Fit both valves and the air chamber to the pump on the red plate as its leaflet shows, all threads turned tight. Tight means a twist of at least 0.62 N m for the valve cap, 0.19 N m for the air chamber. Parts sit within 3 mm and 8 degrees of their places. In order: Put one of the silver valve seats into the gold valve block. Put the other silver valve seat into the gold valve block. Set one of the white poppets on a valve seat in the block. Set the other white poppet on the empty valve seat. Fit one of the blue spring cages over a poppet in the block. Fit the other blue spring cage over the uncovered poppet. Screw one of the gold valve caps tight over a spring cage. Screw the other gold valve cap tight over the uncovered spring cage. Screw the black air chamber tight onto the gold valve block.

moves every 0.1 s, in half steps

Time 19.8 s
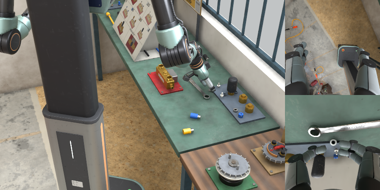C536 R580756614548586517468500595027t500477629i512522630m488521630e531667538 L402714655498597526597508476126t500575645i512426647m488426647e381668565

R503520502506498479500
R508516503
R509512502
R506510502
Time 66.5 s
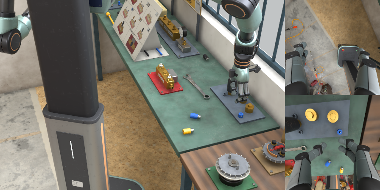C536 R600738573500600500531500405030t500476646i512523646m488523646e580616529 L402714655498597526597508476126t500575645i512426647m488426647e381668565

R541530466
R521532479
R506522492
hold
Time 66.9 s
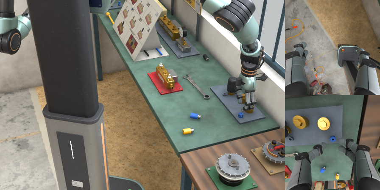C536 R606745568500600500531500405030t500476646i512523646m488523646e574626526 L402714655498597526597508476126t500575645i512426647m488426647e381668565

R497500500
hold
hold
hold
hold
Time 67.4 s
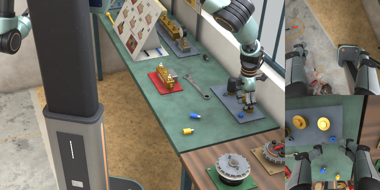C536 R606745568500600500531500405030t500476646i512523646m488523646e574626526 L402714655498597526597508476126t500575645i512426647m488426647e381668565

hold
R496496502
hold
hold
hold
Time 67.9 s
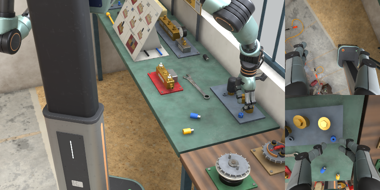C536 R606745568500600500531500405030t500476646i512523646m488523646e574626526 L402714655498597526597508476126t500575645i512426647m488426647e381668565

R496510499
R496526499
R496540502
R497546500
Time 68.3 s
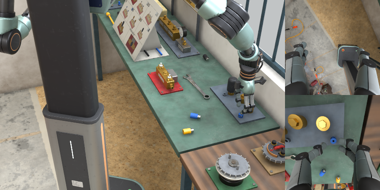C536 R605749568500600500531500405030t500476646i512523646m488523646e570634527 L402714655498597526597508476126t500575645i512426647m488426647e381668565

R497536500
R497518500
R497506500
hold
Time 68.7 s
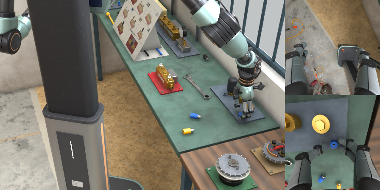C536 R605756568500600500531500405030t500476646i512523646m488523646e566640529 L402714655498597526597508476126t500575645i512426647m488426647e381668565

hold
Rt500505500i500496500m500496500
Rt500506500i500495500m500495500
hold
Rt500506500i500495500m500495500
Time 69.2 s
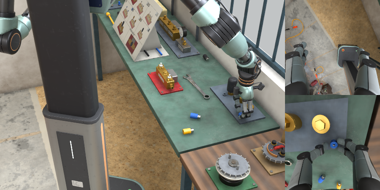C536 R605756568500600500531500405021t500481646i512519647m488519646e566640529 L402714655498597526597508476126t500575645i512426647m488426647e381668565

Rt500506500i500495500m500495500
Rt500506500i500495500m500495500
Rt500506500i500495500m500495500
Rt500501500i500499500m500498500
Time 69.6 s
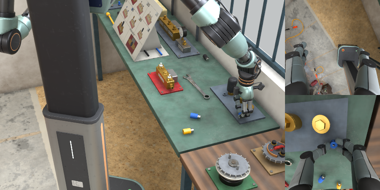C536 R605756568500600500531500405012t500486646i512515647m488515647e566640529 L402714655498597526597508476126t500575645i512426647m488426647e381668565

Rt500504498i500497499m500498499
Rt500505497m500497498
Rt500507497i500495498m500496498
Rt500506498m500496499
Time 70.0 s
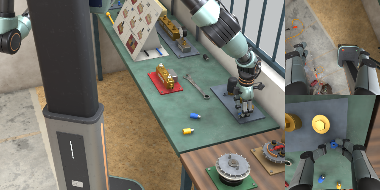C536 R605756568500600500531500405011t500487645i512515647m488515646e566640529 L402714655498597526597508476126t500575645i512426647m488426647e381668565

hold
hold
R498488499
R498474499
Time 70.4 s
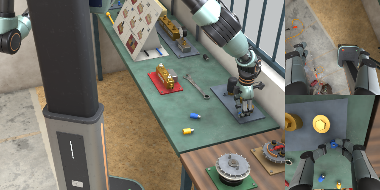C536 R605754568500600500531500405010t500487646i512514647m488515647e566639528 L402714655498597526597508476126t500575645i512426647m488426647e381668565

R496456502
R491442508
R477432523
R458432539
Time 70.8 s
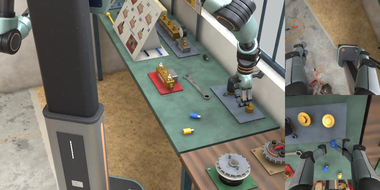C536 R602742571501600500531500405010t500487646i512514647m488515647e575625526 L402714655498597526597508476126t500575645i512426647m488426647e381668565

R439448554
R426466564
R421482571
R423492572
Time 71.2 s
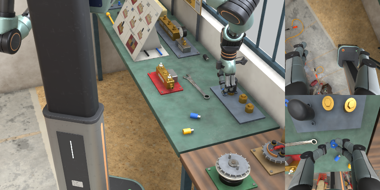C536 R589736583500600500531500405010t500487646i512514647m488514647e577621528 L402714655498597526597508476126t500575645i512426647m488426647e381668565

R423498572
R422498574
R424498570
R424498570
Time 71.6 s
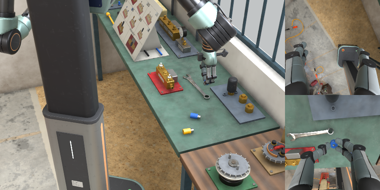C536 R570736601500600500531500405010t500487646i512514647m488514647e563643528 L402714655498597526597508476126t500575645i512426647m488426647e381668565

R423498572
R423500572
R422500574
R424498570
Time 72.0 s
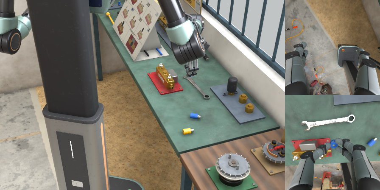C536 R553736617500600500531500405010t500487646i512514647m488514647e543662538 L402714655498597526597508476126t500575645i512426647m488426647e381668565

R422498569
R422498569
R424498570
R425500569
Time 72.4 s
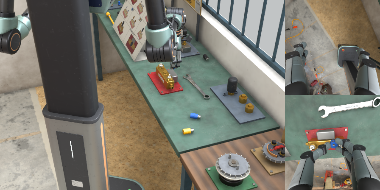C536 R536736633500600500531500405010t500487646i512514647m488514647e522672553 L402714655498597526597508476126t500575645i512426647m488426647e381668565

R430500565
R440498555
R452498544
R464498531
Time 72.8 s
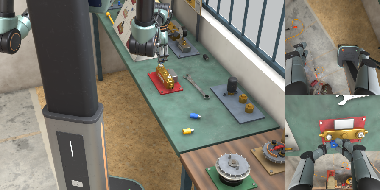C536 R524736644500600500531500405010t500487646i512514647m488514647e506673566 L402714655498597526597508476126t500575645i512426647m488426647e381668565

R482498514
R494498505
hold
hold
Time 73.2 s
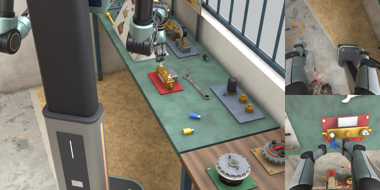C536 R522736646500600500531500405010t500487646i512514647m488514647e504673568 L402714655498597526597508476126t500575645i512426647m488426647e381668565

hold
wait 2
R501500496
hold
R502498497
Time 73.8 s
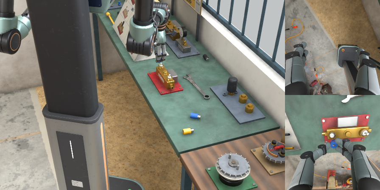C536 R522736645500600500531500405010t500487646i512514647m488514647e504673568 L402714655498597526597508476126t500575645i512426647m488426647e381668565

hold
hold
hold
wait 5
R508502503
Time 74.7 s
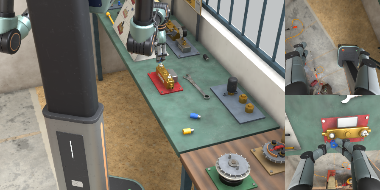C536 R523736646500600500531500405010t500487646i512514647m488514647e504673568 L402714655498597526597508476126t500575645i512426647m488426647e381668565

R514506508
R515508506
R509510502
R503514500
